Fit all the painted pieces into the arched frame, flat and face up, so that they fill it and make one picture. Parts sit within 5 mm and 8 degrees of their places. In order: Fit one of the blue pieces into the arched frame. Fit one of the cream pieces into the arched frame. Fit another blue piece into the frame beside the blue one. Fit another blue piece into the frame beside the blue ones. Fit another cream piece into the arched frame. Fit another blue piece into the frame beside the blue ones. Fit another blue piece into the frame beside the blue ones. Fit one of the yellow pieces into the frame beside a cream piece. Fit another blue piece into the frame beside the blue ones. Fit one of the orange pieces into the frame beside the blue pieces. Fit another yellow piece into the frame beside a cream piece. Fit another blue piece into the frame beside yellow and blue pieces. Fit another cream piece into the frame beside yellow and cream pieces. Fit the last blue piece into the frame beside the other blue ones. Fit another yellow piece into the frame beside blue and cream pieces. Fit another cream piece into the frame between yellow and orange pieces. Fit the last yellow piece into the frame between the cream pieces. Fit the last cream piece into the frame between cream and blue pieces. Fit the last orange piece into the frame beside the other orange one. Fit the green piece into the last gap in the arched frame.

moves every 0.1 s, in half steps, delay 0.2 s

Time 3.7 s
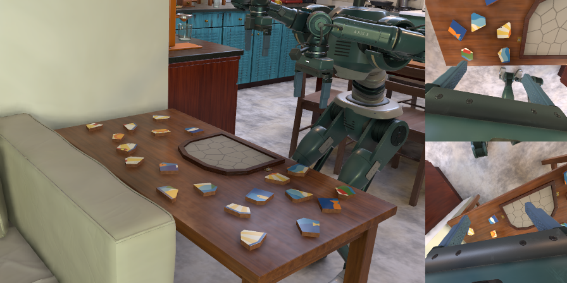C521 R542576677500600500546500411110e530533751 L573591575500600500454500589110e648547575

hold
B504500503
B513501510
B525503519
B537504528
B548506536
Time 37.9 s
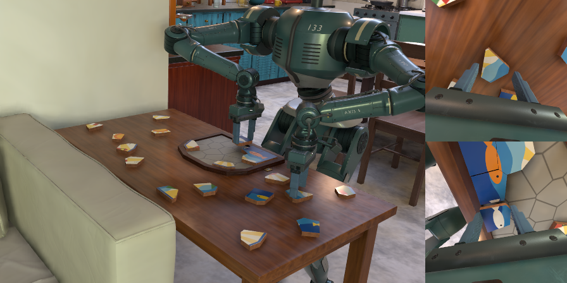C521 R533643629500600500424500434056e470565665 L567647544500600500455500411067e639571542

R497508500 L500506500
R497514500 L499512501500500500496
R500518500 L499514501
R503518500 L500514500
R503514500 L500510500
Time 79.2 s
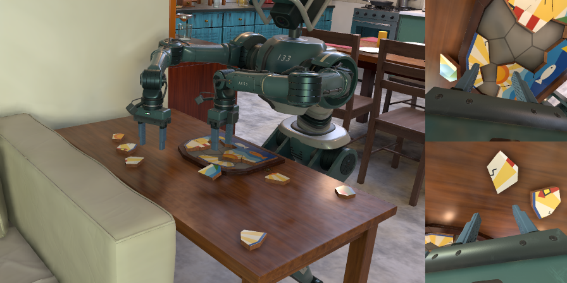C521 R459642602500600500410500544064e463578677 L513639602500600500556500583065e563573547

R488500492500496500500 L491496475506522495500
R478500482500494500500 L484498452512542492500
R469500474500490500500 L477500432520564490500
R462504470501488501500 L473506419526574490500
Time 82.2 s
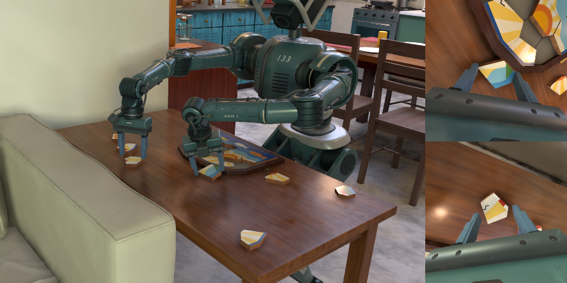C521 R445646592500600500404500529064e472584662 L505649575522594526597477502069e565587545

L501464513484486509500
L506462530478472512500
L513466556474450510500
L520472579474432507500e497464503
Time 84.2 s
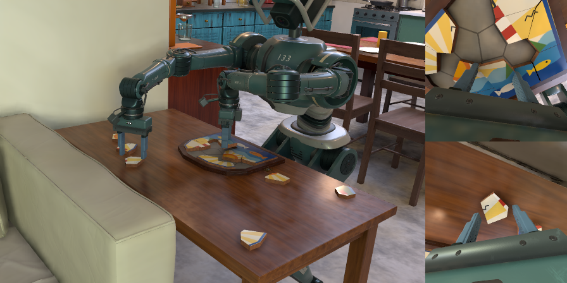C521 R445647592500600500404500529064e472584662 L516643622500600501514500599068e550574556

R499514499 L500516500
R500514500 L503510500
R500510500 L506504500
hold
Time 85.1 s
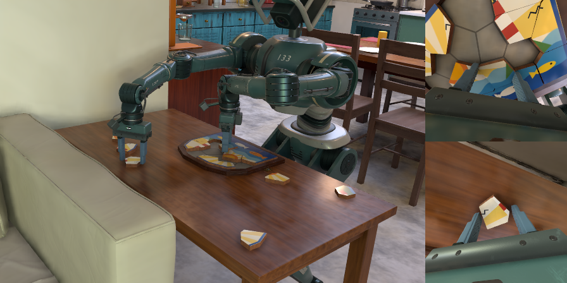C521 R445651591500600500404500529060e473586661 L517647622500600500514500599068e550576556

hold
R500492500 L500492500
R500478500501500499495 L500478500499500499500
R510466505501506499500 L506472492497496500500
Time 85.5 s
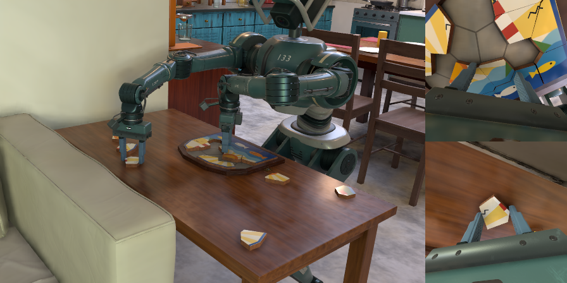C521 R445650591500600500404500529051e473586661 L517647622500600500514500599076e550576556

R523460511500514500500 L515478481499490501500
R546462521500524500500 L530486462500478500494
R575468532500538500500 L546494440500466500500
R597476545500550500500 L559498422500456500500
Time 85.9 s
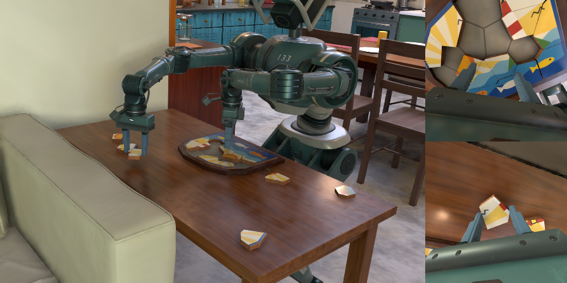C521 R448643593500600500407500536051e471582664 L519642619500600500508500600076e552573554

R611484551500556500500 L568500412500450500500e619496444
R618492553501560499500 L573500405499446499500e636498450
R619498554501562499500 L573500405499446499500e648506461
R616502554500562497500 L571502406500448500500e651514480
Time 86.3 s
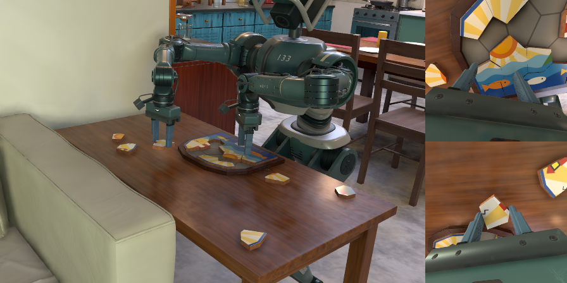C521 R470639603499600500427499568051e464576677 L533641601500600500474500596070e573573543

R615504553500560497500 L570506410500448500500
R602508545501554499500 L562512420499454499500
R582518537501544499500e506492489 L550518433499464499500
R558520526501530499500 L535520452499474499500
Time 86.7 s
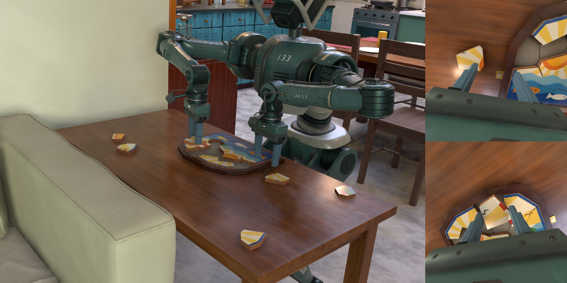C521 R495639615500600500465500594051e462572682 L549642581499600500438499578070e606576538

R536516516500518500500 L523516471499484499500
R518512508500510500500 L511512485499492499500
R508506503 L503506494
hold
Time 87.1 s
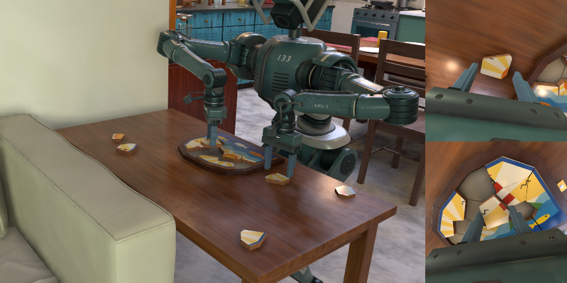C521 R506643620500600501485499599051e463571680 L556646572500600500425500566070e623580541

L500500500500500500500
hold
R499504499 L500502500
R500510497 L497506500500498500500
R500514497 L496512498501498501496
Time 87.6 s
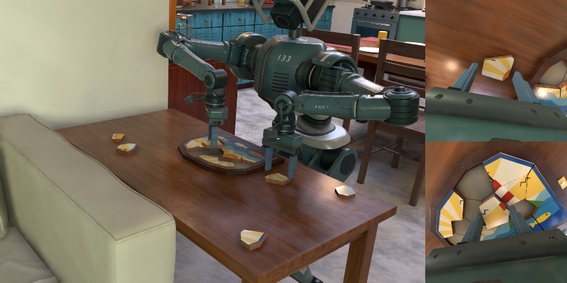C521 R507643620500600501485499599051e463572680 L556646572500600500425500566070e624581541

R500518500 L497516500
R501516501 L500514500
L499510499
R503502500 L499508499
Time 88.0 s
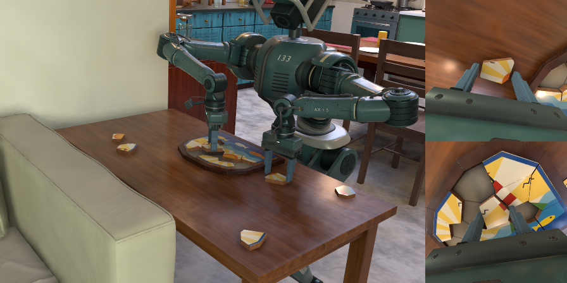C521 R507646620500600501485499599051e463573679 L556649572500600500424500565066e624581541

hold
hold
hold
hold
R499500501500500500510 L500500500500500500488
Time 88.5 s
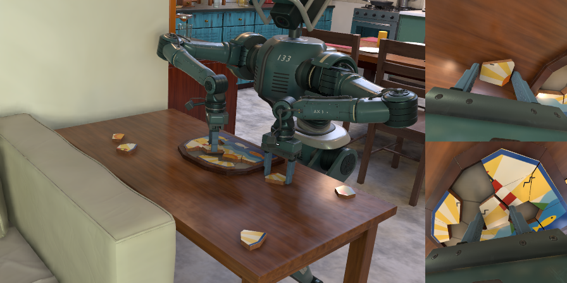C521 R507647620500600501485499599051e463574679 L556650571500600500424500565066e623582541

R499500501500500500508
R500500500
L500500500500500500494
R500494500 L500494500
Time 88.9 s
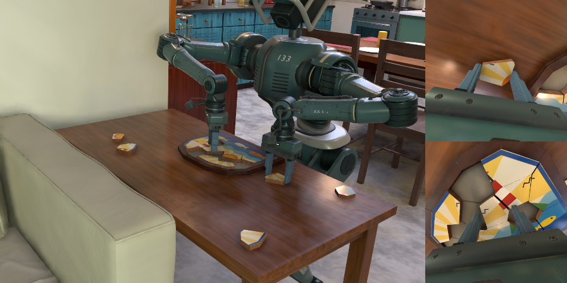C521 R507647620500600501485499599059e463574679 L556650571500600500424500565058e623582541

R500480500497500500500 L500480500499500499500
R496472498 L497468503499506499500
R486474499500502500500 L490462509500516500500
R467484500500508500525 L479462516500534500500e469480493
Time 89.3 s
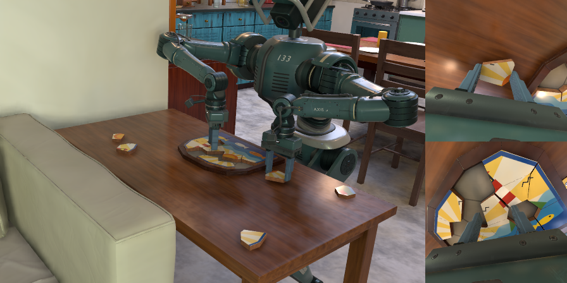C521 R507644620500600499485501599059e463573679 L556647571500600500424500566057e623581541

R448492499500512500500 L465466526499556499500e443470487
R435498499500516500500 L453478534499572499500
R425500497500518500500 L447490537500582500500
R422500497500518500500 L445496541500586500500
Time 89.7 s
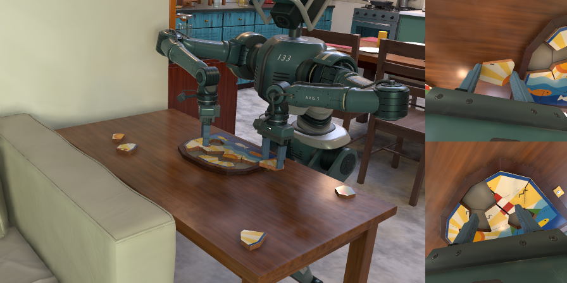C521 R498641620500600500492500600077e462571684 L550640576500600499450501586057e616577539

R421502499500518500500 L444500542500586500500
R421500499500520500500 L444500542501588499500e413488505
R421500499500520500500 L444500542501588499500e417486510
R419500497500518500500 L443500541501588501500
